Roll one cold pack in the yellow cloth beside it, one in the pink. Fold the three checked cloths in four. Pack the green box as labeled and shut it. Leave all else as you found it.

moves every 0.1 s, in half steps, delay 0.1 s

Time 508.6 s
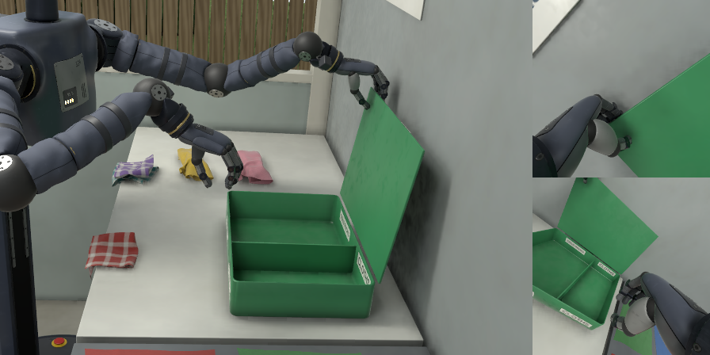C523 R482632560517599501598483508026t515526624i521567625m504567625r488567622l472569609e398615501 L575611655545589503411545493023t515473625i521435625m504434625r488433622l472432609e473616695

Lt500499499
hold
Lt499498499
hold
L500498500
L501494501t500497500
L503488500
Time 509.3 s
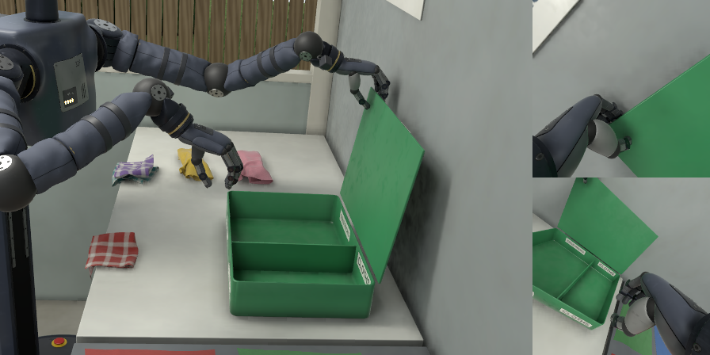C523 R482632560517599501598483508026t515526624i521567625m504567625r488567622l472569609e398615501 L575611655545589504411546493024t515474624i521435625m504434625r488433622l472432609e473616695

L503482500
L503474500t500496499
L500468500t500495499
L499464499
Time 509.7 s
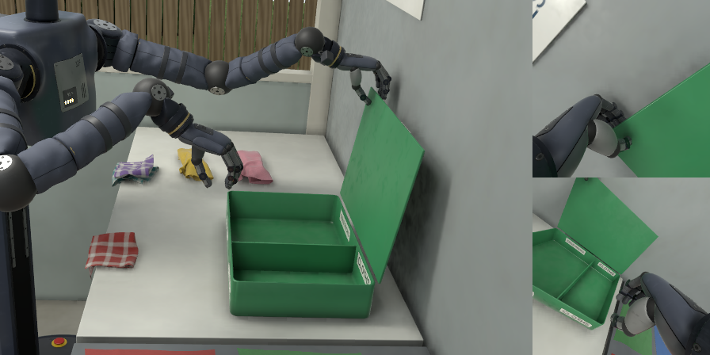C523 R482632560517599501598483508026t515526624i521567625m504567625r488567622l472569609e398615501 L575607655545589504411545493024t515474625i521435625m504434625r488433622l472432609e474613694

L497466500
L487470504
L473478507t500501500
L459484513t500502501
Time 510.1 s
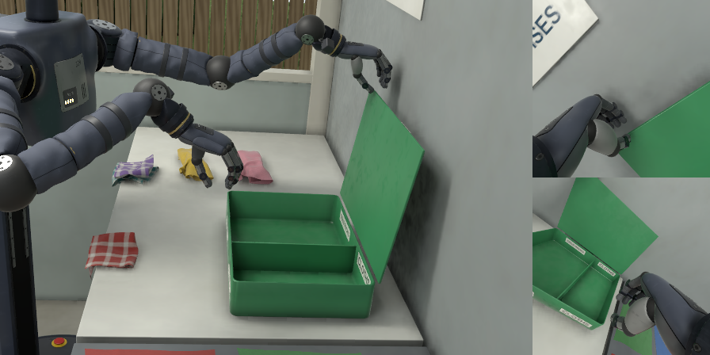C523 R483632560517599501598483508026t515526624i521567625m504567625r488567622l472569609e398615501 L574600655545589504411546493020t515469624i521435625m504434625r488433622l472432609e475610693

L449486517t500503501
L452490517
L462496513
L480498506
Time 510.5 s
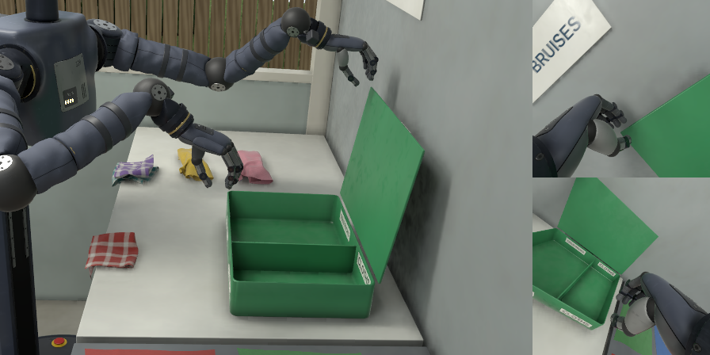C523 R482632560517599501598483508026t515526624i521567625m504567625r488567622l472569609e398615501 L565597658546589503411546493022t515472625i521435625m504434625r488433622l472432609e473613700

L493500501
hold
hold
hold
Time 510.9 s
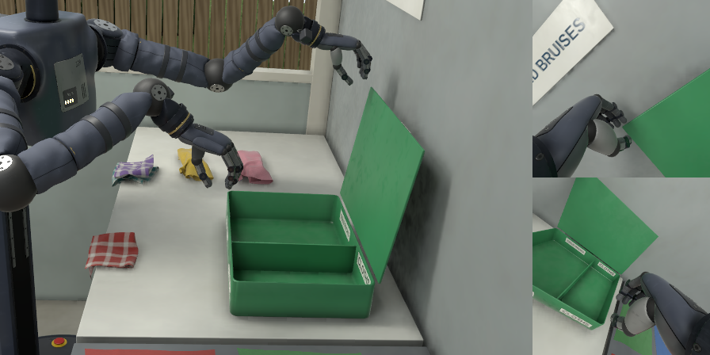C523 R483632560517599501598483508026t515526624i521567625m504567625r488567622l472569609e398615501 L562597659546589504411546493023t515472625i521435625m504434625r488433622l472432609e472614701

hold
L493506510500500503500t500508500i500492500m500492500r500492500l500492500
L484516524t500516500i500484500m500484500r500488500l500484500e490508530
L475528540500500506500t500523500i500477500m500478500r500481500l499478499
L465534552499500507500t500527500i500474500m500475500r500475500l500477496
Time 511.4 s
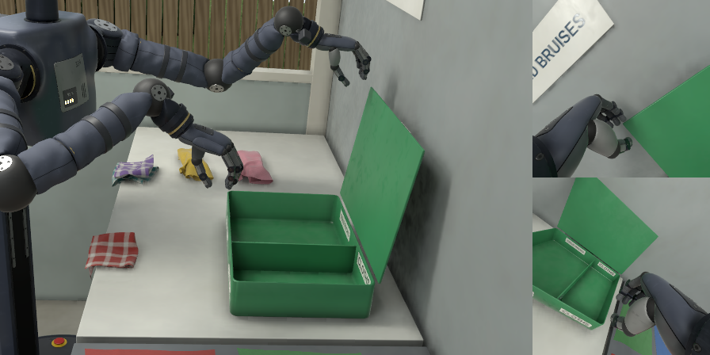C523 R483633560517599501598483508026t515526624i521567625m504567625r488567622l472569609e398615501 L561599661544590504411544493036t515479625i521427625m504427626r488427622l472424610e471615704

L458540559499500507500m500481500r500480500
L455544562500500508500r500487499l501492497
L456546564499500510500i500497500
L459546564499500510500
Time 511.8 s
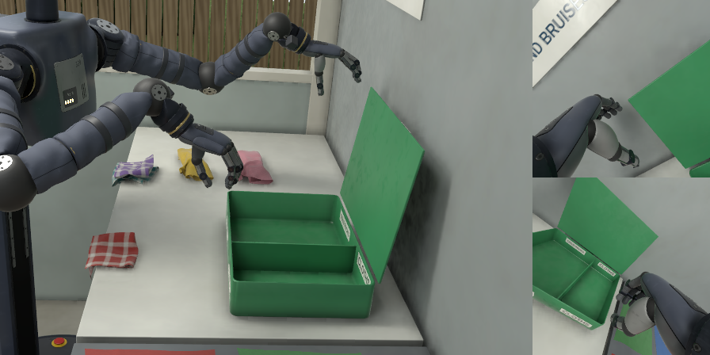C523 R483632560517599501598483508026t515526624i521567625m504567625r488567622l472569609e398615501 L552607673540592503409540493088t515505625i521402625m504402626r488402622l472403606e464621716

L459548564500500508500
L458548565500498508500
L459548567500498511500
L460548565500500511500
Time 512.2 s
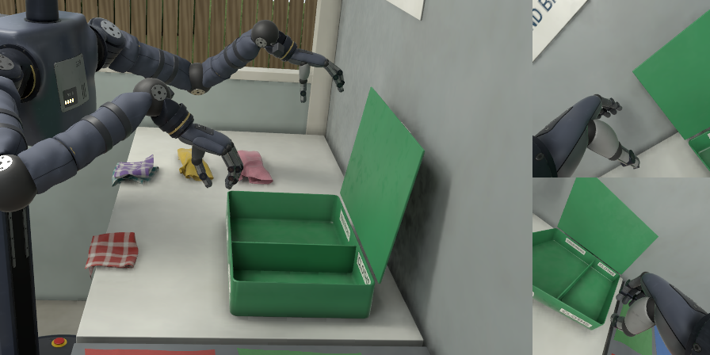C523 R483632560517599501598483508026t515526624i521567625m504567625r488567622l472569609e398615501 L543618687534594503406534492090t515506625i521401626m504401626r488401621l472401605e454625730

L460548565500500511500e439492564
L462548567499500513500
L463548568499500513500
L462550567500500511500
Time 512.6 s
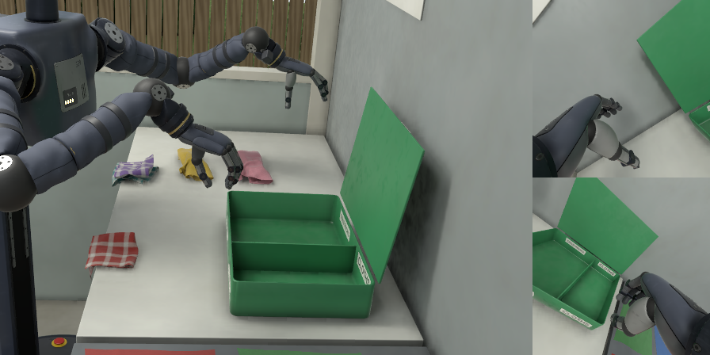C523 R483632560517599501598483508026t515526624i521567625m504567625r488567622l472569609e398615501 L534628701526596502404526492090t515506625i521401626m504401626r488401621l472401605e441624743

L463550568500500511500
L463550568499500513500
L465550566499500513500
L466550565500500511500
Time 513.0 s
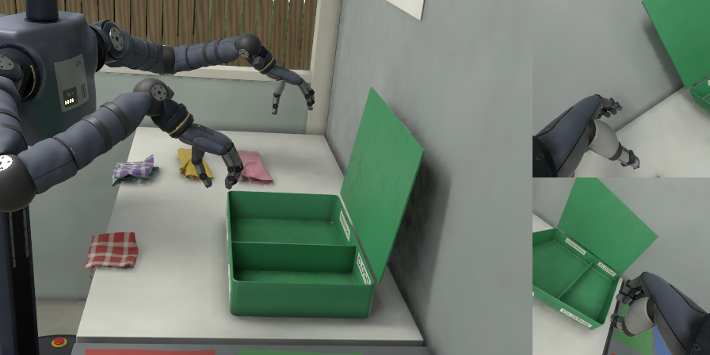C523 R482632560517599501598483508026t515526624i521567625m504567625r488567622l472569609e398615501 L526639715518598502402518492090t515506625i521401626m504401626r488401621l472401605e427618754

L466554565500500511500e449504517
L465556564499500513500
L466560562499500513500
L468558561500500511500
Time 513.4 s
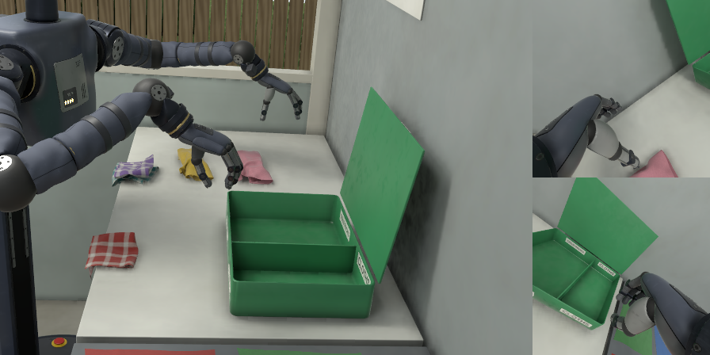C523 R482632560517599501598483508026t515526624i521567625m504567625r488567622l472569609e398615501 L518650729510600500401510492090t515506625i521401626m504401626r488401621l472401605e416618758

L468562558500498511500
L469562554500498511500
L470566552500500511500
L470568550500500511500
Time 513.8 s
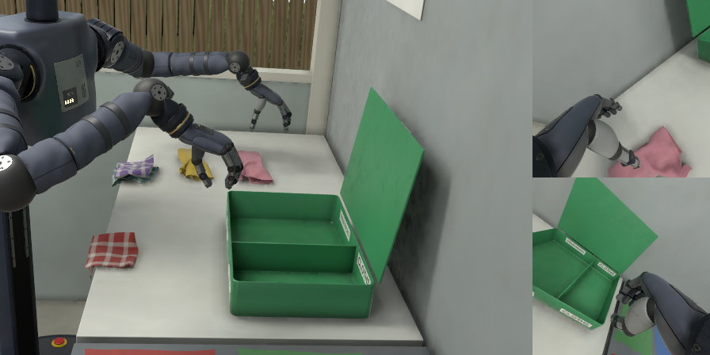C523 R482632560517599501598483508026t515526624i521567625m504567625r488567622l472569609e398615501 L511663741502600500400502492090t515506625i521401626m504401626r488401621l472401605e408625757

L472568545500500511500
L476562541500500511500
L482550530500500508500
L487534521
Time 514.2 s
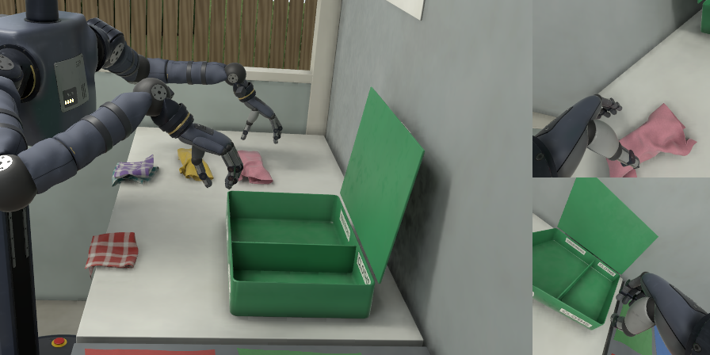C523 R482632560517599501598483508026t515526624i521567625m504567625r488567622l472569609e398615501 L505677751493600499401493492090t515506625i521401626m504401626r488401621l472401605e404629756

L493518510
hold
L500500500
Le504490504
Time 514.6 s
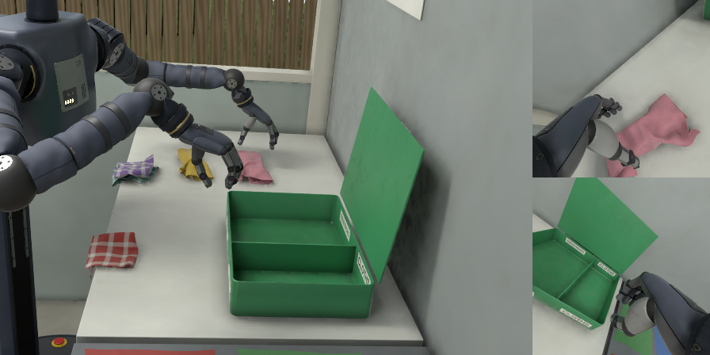C523 R482632560517599501598483508026t515526624i521567625m504567625r488567622l472569609e398615501 L503682754492600499401492492090t515506625i521401626m504401626r488401621l472401605e403630756

hold
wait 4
L501498499
hold
hold
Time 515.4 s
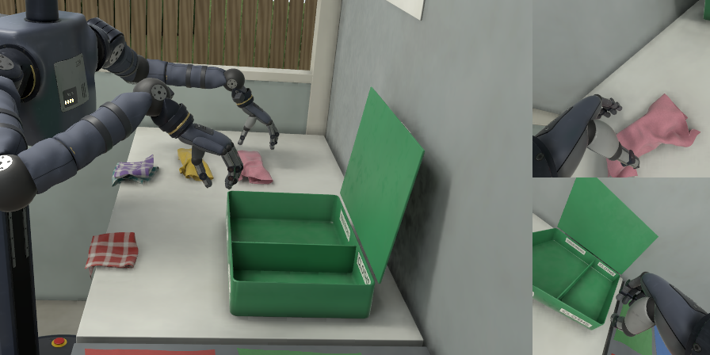C523 R483632560517599501598483508026t515526624i521567625m504567625r488567622l472569609e398615501 L503682754492600499401492492090t515506625i521401626m504401626r488401621l472401605e403629756

hold
L499510499
L497520497
L496532496
L496538496
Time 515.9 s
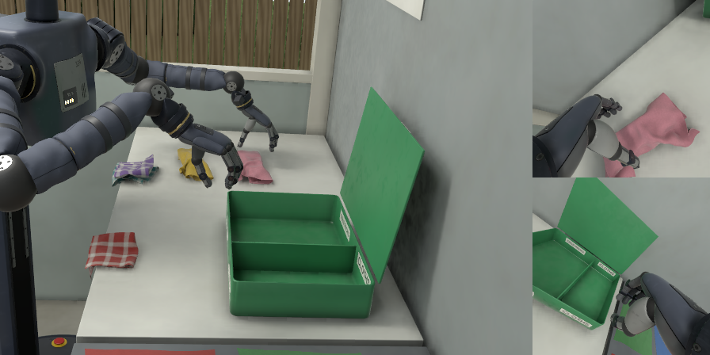C523 R482632560517599501598483508026t515526624i521567625m504567625r488567622l472569609e398615501 L503685754492600499401492492090t515506625i521401626m504401626r488401621l472401605e403630756

L496542496
L497540497
L499536499
L499534501
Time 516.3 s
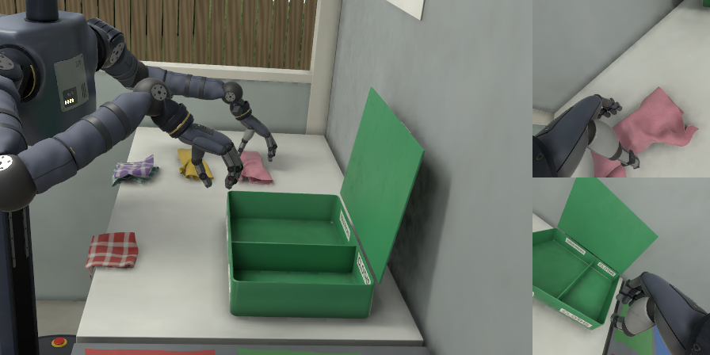C523 R483632560517599501598483508026t515526624i521567625m504567625r488567622l472569609e398615501 L503693753492600499401492492090t515506625i521401626m504401626r488401621l472401605e403633754

L500528500
L500520500
L499514499
L499510499
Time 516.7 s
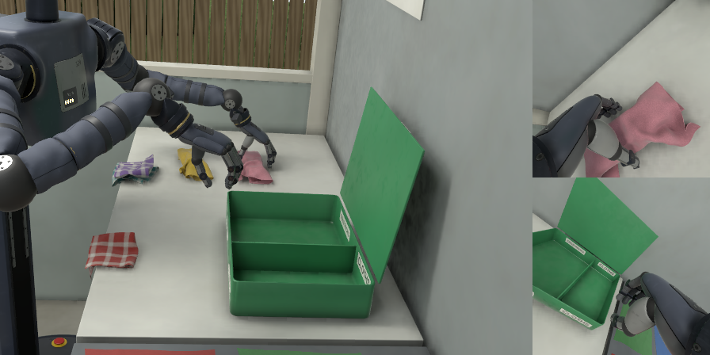C523 R483632560517599501598483508026t515526624i521567625m504567625r488567622l472569609e398615501 L502699753492600499401492492090t515506625i521401626m504401626r488401621l472401605e404635753

L500504500
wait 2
Lt500498500i500503500m500503500r500505500
Lt500490500i500511500m500511500r500513500l500506503
Li500511500m500511500r500513500
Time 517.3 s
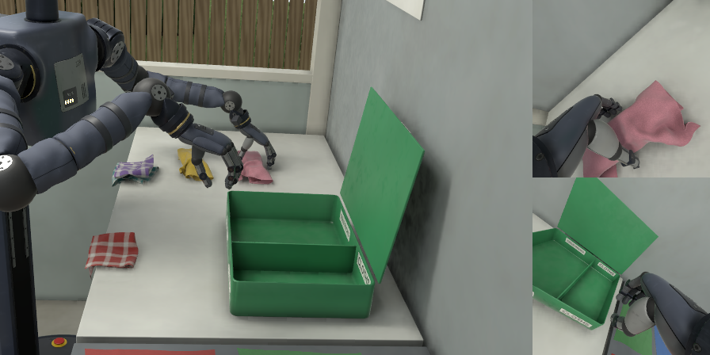C523 R483632560517599501598483508026t515526624i521567625m504567625r488567622l472569609e398615501 L502700753492600499401492492089t515505625i521402626m504401626r488402621l472401605e404636752

Lt500491499i500510499m500511499r500513500l500507503
Lt500492499i500510499m500512499r500512500l500510502
Lt500491500i500511500m500512500r500512500l500511502
Lt500489500i500513500m500512500r500511500l500514501
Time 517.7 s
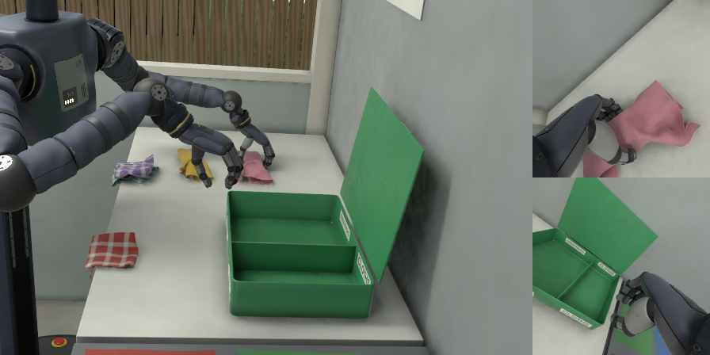C523 R483632560517599501598483508026t515526624i521567625m504567625r488567622l472569609e398615501 L502700753492600499401492492063t515493624i521415625m504415625r488418621l472409609e404636752

Lt500489500i500511500m500510500r500505500l500512500
Lt500490500i500505500m500505500r500504500l500510500
Lt500501500i500501500m500502500r500503500l500504500
Lt501492499i500505499m500503499r500504500l500503500
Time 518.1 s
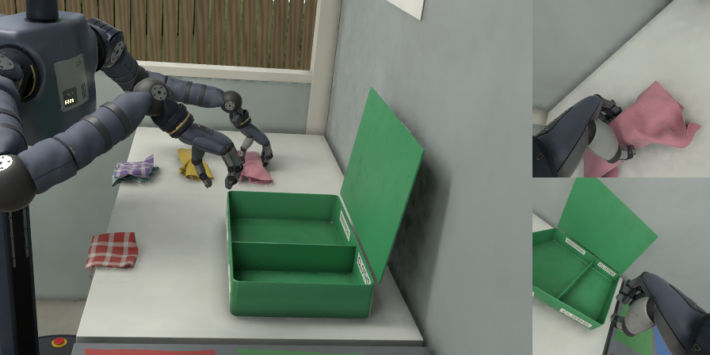C523 R483632560517599501598483508026t515526624i521567625m504567625r488567622l472569609e398615501 L502700753492600499401492492049t515489625i521424626m504425626r488427622l472425609e404636752

Lt501483497i500510498m500505498
Lt501476496i499512498m500506498
Lt501475496i499513497m500507498r500504500l500502500
hold
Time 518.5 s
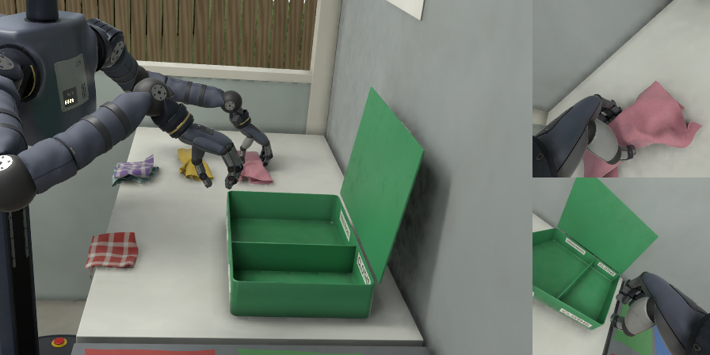C523 R483632560517599501598483508026t515526624i521567625m504567625r488567622l472569609e398615501 L502700753492600500401492492048t516489624i521425625m504426625r487428622l472428609e404636752

Ll500502500
Li500513498
Lr501505498
hold
Lm501508498
Li500514498r500503499
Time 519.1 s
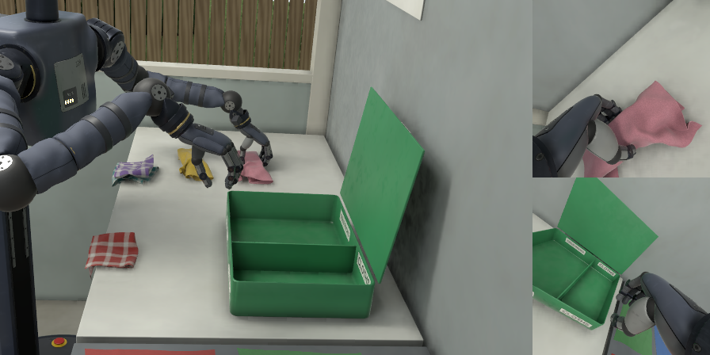C523 R483632560517599501598483508026t515526624i521567625m504567625r488567622l472569609e398615501 L502700753492600500401492492048t516489624i521425625m504427625r488429622l472430609e404636752

hold
hold
L500498500t500474496l500501500
L500496500
L500490500
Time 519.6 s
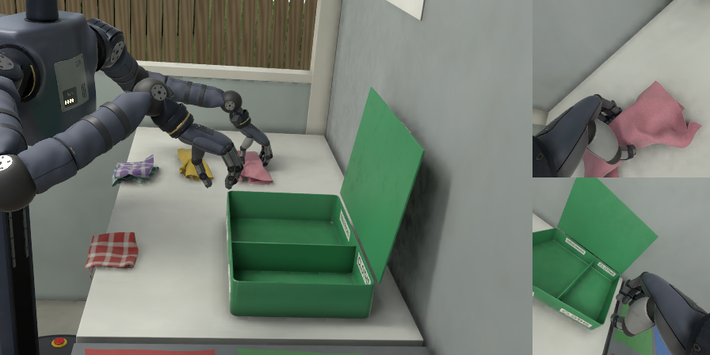C523 R483632560517599501598483508026t515526624i521567625m504567625r488567622l472569609e398615501 L502700753492600499401492492048t516489624i521425626m504427625r487429622l472431609e404636752

L500482500
L500474500
L499468499
L499462499499502501500
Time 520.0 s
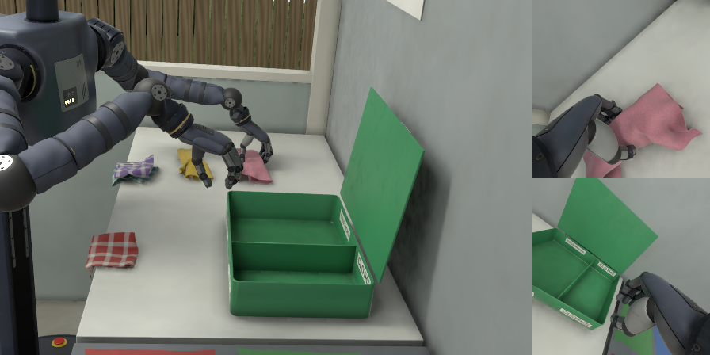C523 R483632560517599501598483508026t515526624i521567625m504567625r488567622l472569609e398615501 L502697753492600500401492492048t516489625i521425626m504427625r487429622l472431609e403635753

L501458499
L503448497501504501500
L501440493501506501500
L501434490500506500500
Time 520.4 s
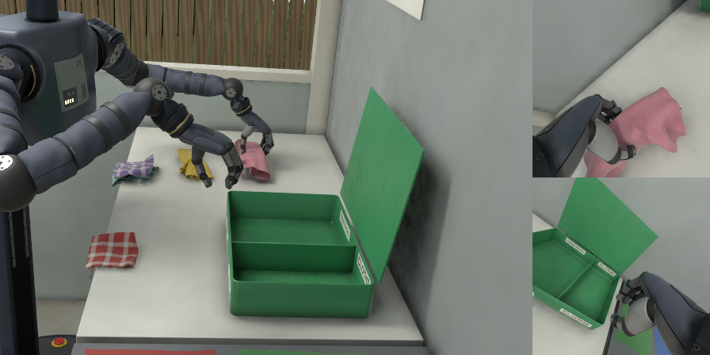C523 R483632560517599501598483508026t515526624i521567625m504567625r488567622l472569609e398615501 L503688753491600499401491493048t516489625i521425626m504427625r487429622l472431609e403631755

L501436487500506500500
L501442484500512500500
L503450480500518500500
L506458469500524500500
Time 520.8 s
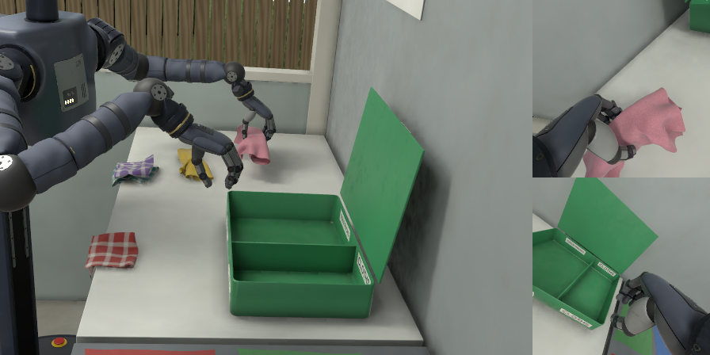C523 R482632560517599501598483508026t515526624i521567625m504567625r488567622l472569609e398615501 L503675750491600500400491500048t516489625i521426626m504427625r487429622l472431609e404627757

L508460455500528500500
L508462441499530501500
L507464431499532501500i499514497
L510468422500532500500e530462507
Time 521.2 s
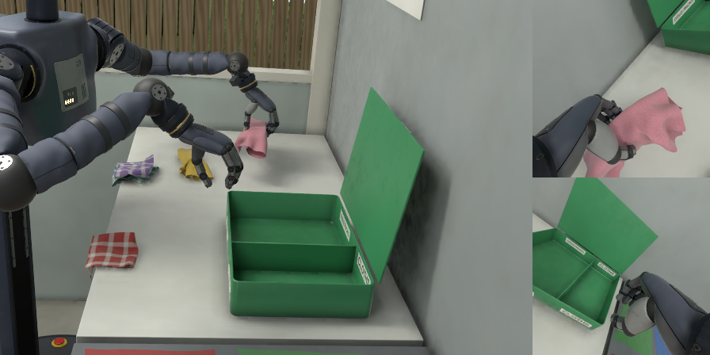C523 R483632560517599501598483508026t515526624i521567625m504567625r488567622l472569609e398615501 L504666741491600502402491519048t516489625i521426626m504427625r487429622l472431609e407622758

L510470417500532500500e535454507
L511474412500532500500e540448506
L511478412499532499500e545438503
L510484425497530500500e541464496
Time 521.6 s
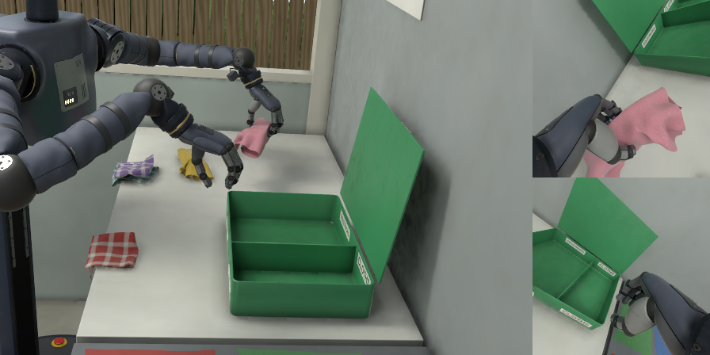C523 R482632560517599501598483508026t515526624i521567625m504567625r488567622l472569609e398615501 L507660724492600504410491542048t516489625i521426626m504427625r487429622l472431609e415613760

L508490438499526501500e535518484
L510494436499526499500
L513496431499528499500
L514496426500530500500
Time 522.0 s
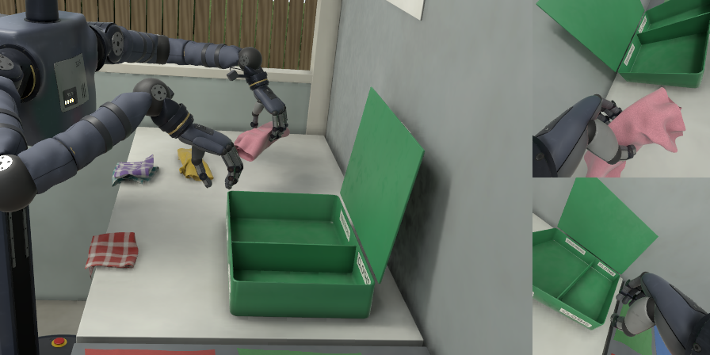C523 R483632560517599501598483508026t515526624i521567625m504567625r488567622l472569609e398615501 L509658709493600505420491560048t516489625i521426626m504427625r487429622l472431609e423613757

L514494421500532500500
L515494419499532499500
L515494422499532499500
L515496422500530500500
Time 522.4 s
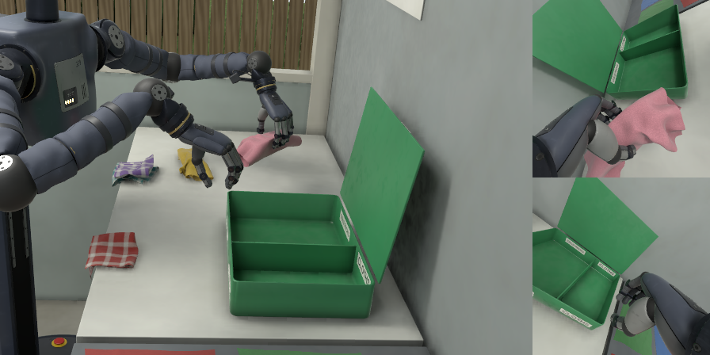C523 R483632560517599501598483508026t515526624i521567625m504567625r488567622l472569609e398615501 L512657693494600507436491576048t516489625i521426626m504427625r487429622l472431609e434624747

L514496424500530500500
L514496424500532500500
L515498425500532500500
L514498426499528499500
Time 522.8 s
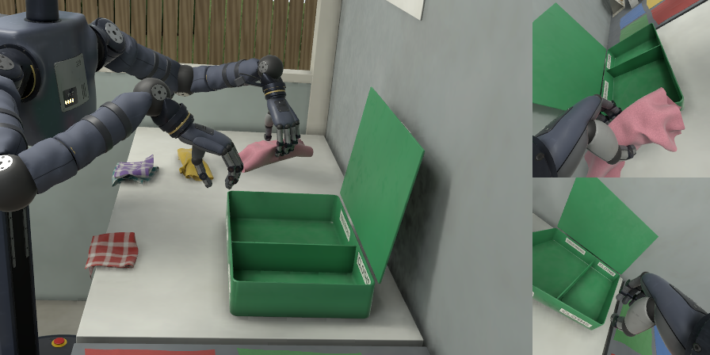C523 R483632560517599501598483508026t515526624i521567625m504567625r488567622l472569609e398615501 L515657677496600508455491589048t516489625i521426626m504427625r487429622l472431609e446630735

L513500428499522499500
L513500431500518500500
L513502431500514500500
L511506432499512499500
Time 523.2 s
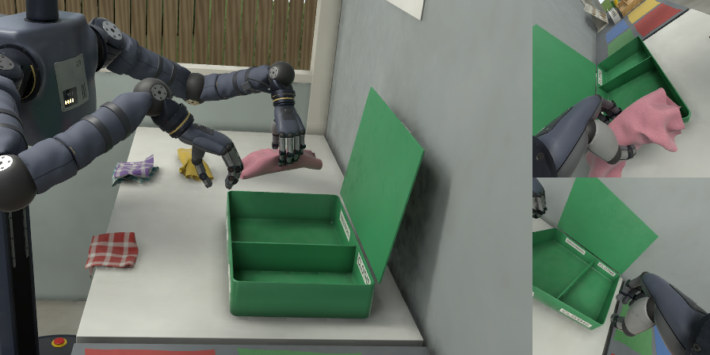C523 R483632560517599501598483508026t515526624i521567625m504567625r488567622l472569609e398615501 L519657661497600508472491596048t516489625i521426626m504427625r487429622l472431609e455632723

L513508434499512499500
L511510435500514500500
L511510435500514500500
L510512436501512499500
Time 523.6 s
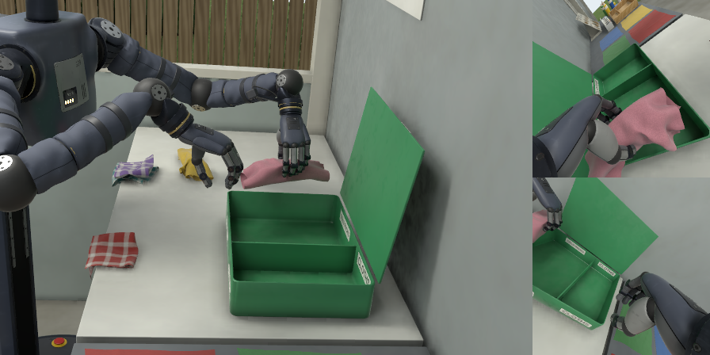C523 R483632560517599501598483508026t515526624i521567625m504567625r488567622l472569609e398615501 L522659647498600508481491598048t516489625i521426626m504427625r487428622l472431609e461633712

L510512442500512497500
L508512449499510499500
L506510460500508500500
L504504473500506500500
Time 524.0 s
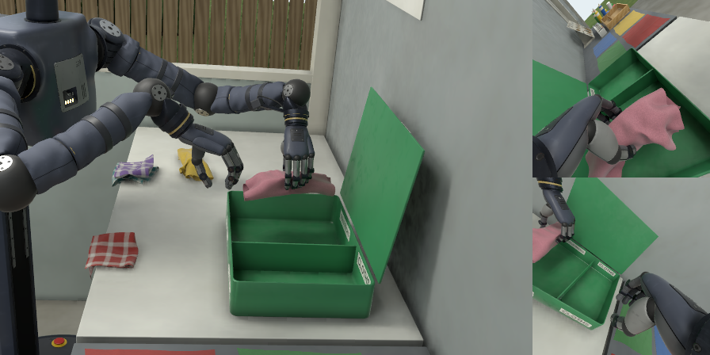C523 R483632560517599501598483508026t515526624i521567625m504567625r488567622l472569609e398615501 L524662634499600509490491599048t516489625i521426626m504427625r487428622l472431609e465632701

hold
L500500497
hold
hold
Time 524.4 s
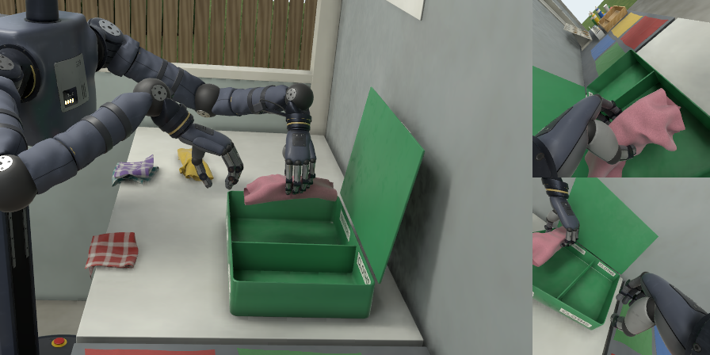C523 R483632560517599501598483508026t515526624i521567625m504567625r488567622l472569609e398615501 L524663631499600509493491599048t516489625i521426626m504427625r487428622l472431609e466632697

hold
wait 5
L500506497
L500514492
L500526486
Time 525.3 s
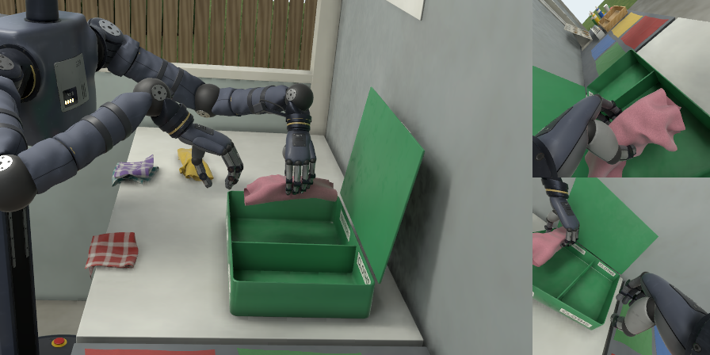C523 R483632560517599501598483508026t515526624i521567625m504567625r488567622l472569609e398615501 L525663631499600509492491599048t516489625i521426626m504427625r487428622l472431609e466632697

L500534483
L500542483
L501542484
L500544489
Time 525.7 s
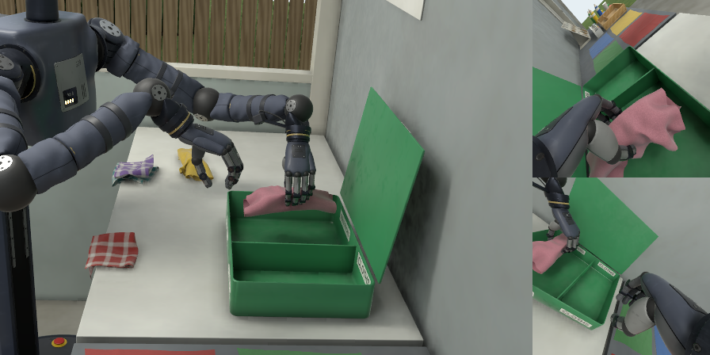C523 R483632560517599501598483508026t515526624i521567625m504567625r488567622l472569609e398615501 L525670627499600509493491599048t516489625i521426626m504427625r487428622l472431609e465634694

L500544492
L500546494
L499544496
L499540496
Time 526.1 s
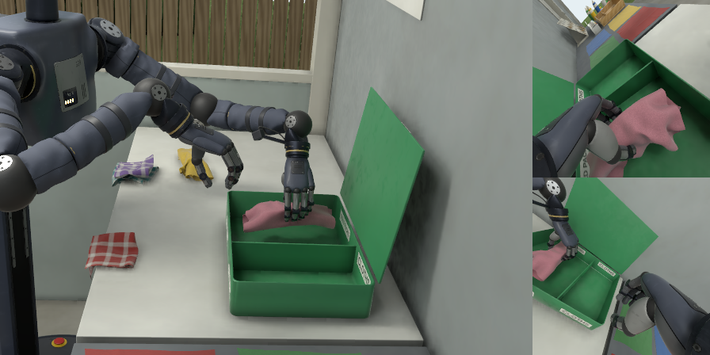C523 R483632560517599501598483508026t515526624i521567625m504567625r488567622l472569609e398615501 L525680625499600509493491599048t516489625i521426626m504427625r487428622l472431609e464637692

L500536500
L500528508
L497524517
L497520523
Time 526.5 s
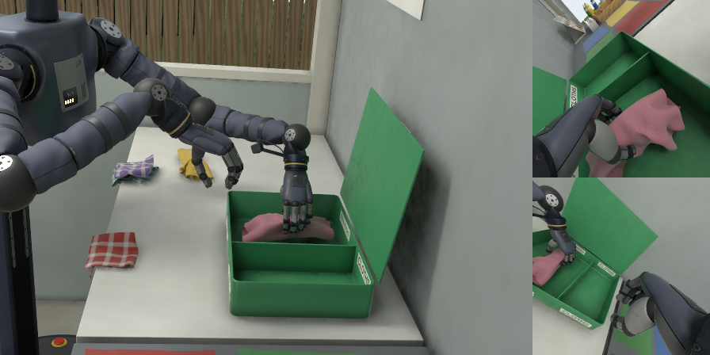C523 R483632560517599501598483508026t515526624i521567625m504567625r488567622l472569609e398615501 L525689626499600509493491599048t516489625i521426626m504427625r487428622l472431609e462640691

L497518525
L497516525
L497516525
L497516525
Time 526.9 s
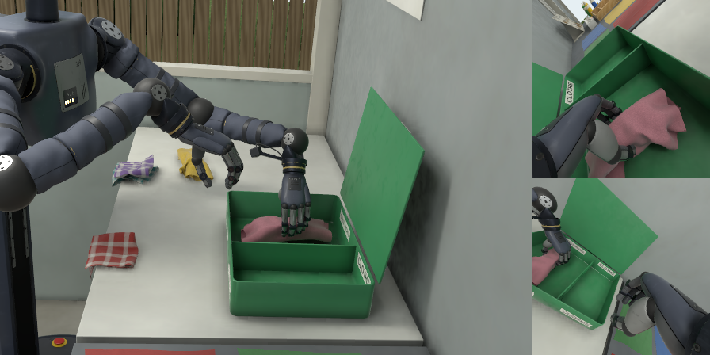C523 R483632560517599501598483508026t515526624i521567625m504567625r488567622l472569609e398615501 L524693631499600509493491599048t516489625i521426626m504427625r487428622l472431609e460642695

L499514524
L499512524
L499512524
L499510521
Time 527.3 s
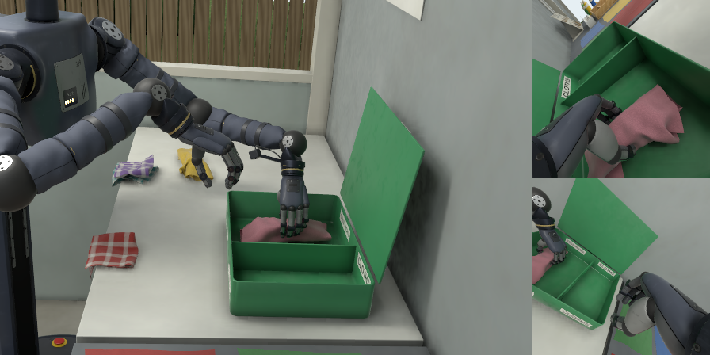C523 R483632560517599501598483508026t515526624i521567625m504567625r488567622l472569609e398615501 L524696636499600509493491599048t516489625i521426626m504427625r487428622l472431609e459643697

L499508518
L497506517
L497504514
L499502513
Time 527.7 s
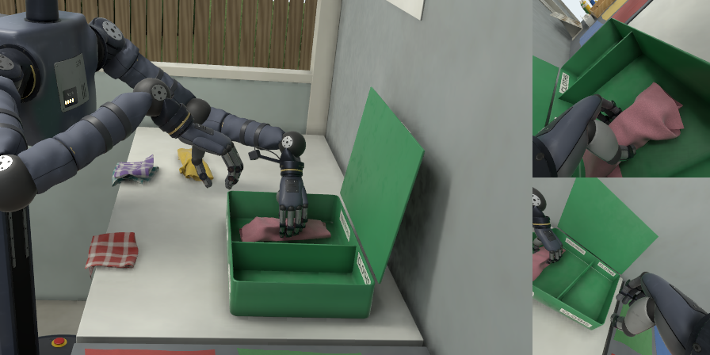C523 R483632560517599501598483508026t515526624i521567625m504567625r488567622l472569609e398615501 L524698640499600509493491599048t516489625i521426626m504427625r487428622l472431609e458644699

L500502508
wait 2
L499502501r500502500
Lt500483499i500505500m500501500r500496501l500494501
Lt499500501i500490501m500487501r500484501l500483500
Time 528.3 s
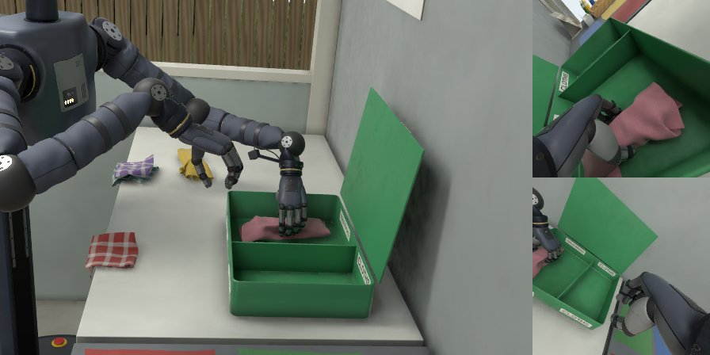C523 R482632560517599501598483508026t515526624i521567625m504567625r488567622l472569609e398615501 L524698642499600509493491599048t516489625i521426626m504427625r487428622l472431609e457644701

Lt499512500i500480500m500480501r501482501l499475498
Lt499516499i500480498m500479499r501483500l500481497
Li500486499m500487499r500488499l501491497
Lt500506499i500495499m500495499l501495498
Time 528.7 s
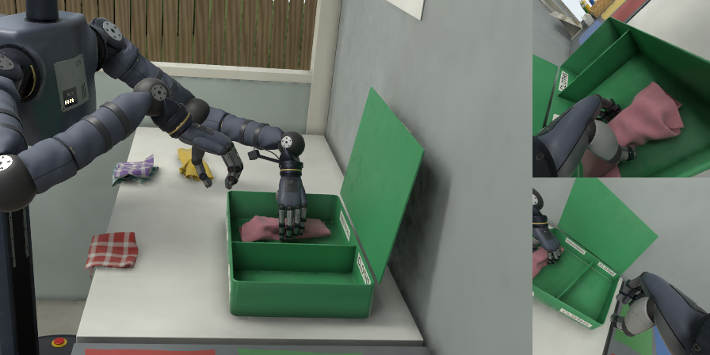C523 R483632560517599501598483508026t515526624i521567625m504567625r488567622l472569609e398615501 L523699642499600509493491599073t515497625i521408626m504409626r488410623l471408608e457644701

Lt500501500
Li500501500l500498500
Ll500499500
L501500501
L500500503
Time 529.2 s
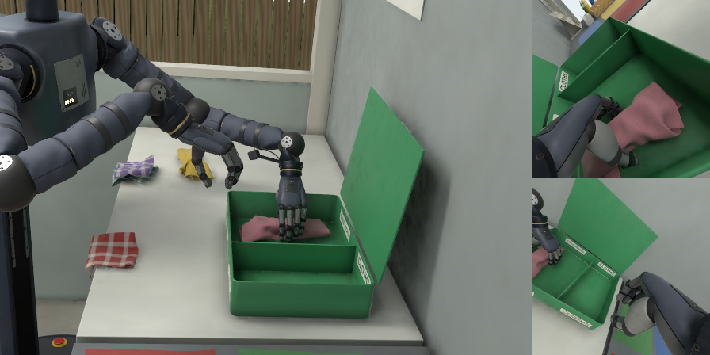C523 R483632560517599501598483508026t515526624i521567625m504567625r488567622l472569609e398615501 L523699642499600509493491599084t515503624i521404625m504404625r487403622l472403606e457644701

hold
Ll500499500
hold
L500500503
hold
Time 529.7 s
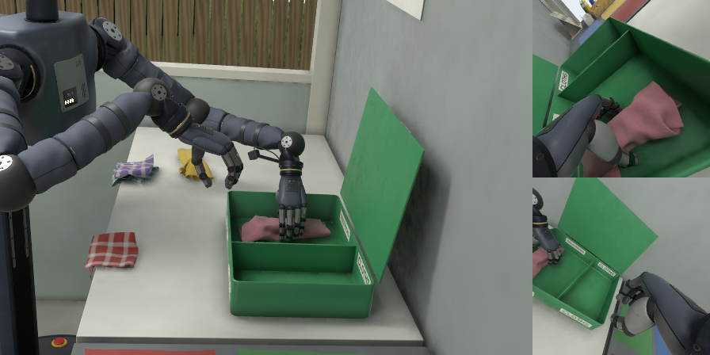C523 R483632560517599501598483508026t515526624i521567625m504567625r488567622l472569609e398615501 L523699642499600509493491599084t515503624i521404625m504404625r487403622l472403606e457644701

hold
hold
L500494500t500503500i500497500m500497500r500497500l500498499
L500486500
L500476500l500498499
